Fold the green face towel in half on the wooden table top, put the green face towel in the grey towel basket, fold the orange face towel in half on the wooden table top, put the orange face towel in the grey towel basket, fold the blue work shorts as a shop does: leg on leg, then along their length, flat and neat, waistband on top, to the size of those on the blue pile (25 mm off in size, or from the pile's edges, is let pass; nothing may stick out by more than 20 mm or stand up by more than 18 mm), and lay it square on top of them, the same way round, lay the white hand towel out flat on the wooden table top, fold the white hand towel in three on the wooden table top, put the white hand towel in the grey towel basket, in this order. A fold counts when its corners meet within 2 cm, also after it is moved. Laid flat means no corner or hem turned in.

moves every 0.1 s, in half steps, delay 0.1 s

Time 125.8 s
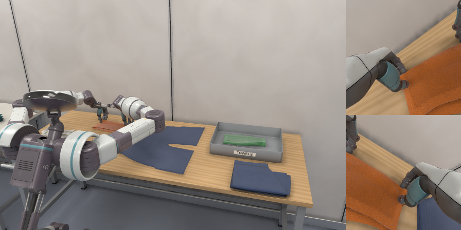C523 R410734773500600500537500593030t521533653i530583655m506583654e471676656 L355735797500600500463500407030t521467654i530417655m506417654e253673704

hold
hold
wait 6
R500492500 L500492500
R500484500 L500484500
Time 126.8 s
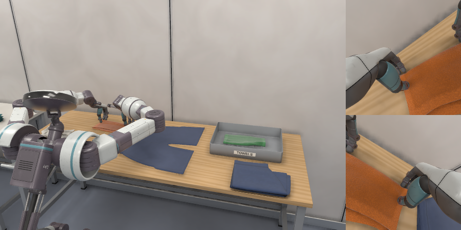C523 R410734774500600500537500593036t521530653i530586655m505587655e471676656 L355735797500600500463500407036t522470654i530414655m506414655e253673704

R498474499 L500474497
R498470496 L499470494
R497470490503500500500 L495470489503500500500
R495474486504500498500e509482491 L493472482504500498500
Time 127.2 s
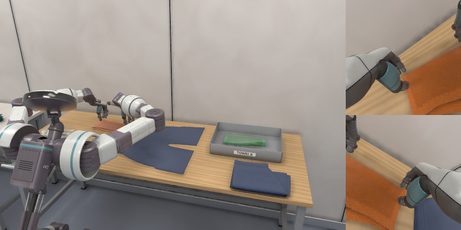C523 R410728773500600500537500593036t521530653i530586655m505587655e471674656 L355729797500600500463500407036t522470654i530414655m506414655e252671704

R493478480504500498500 L491478479
R491480479 L489482477503500500500e475500490
R493488482503500500500 L490488480
R494494488 L493494485501500498500
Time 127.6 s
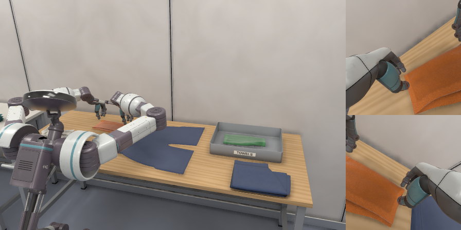C523 R409724770501600503537497593036t521530653i530586655m505587655e474671654 L353725793501600503463503407036t522470654i530414655m506414655e248669702

L498498493
R500500497
hold
hold
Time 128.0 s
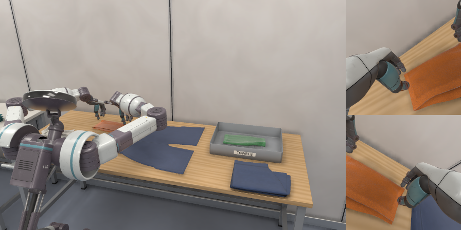C523 R408723768501600504537496593036t521530653i530586655m505587655e474671653 L352724791501600503463504407036t522470654i530414655m506414655e245669701

hold
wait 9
R502504504 L502506504
R503508510 L502512507500502500500
R503518512500502500500 L505520511
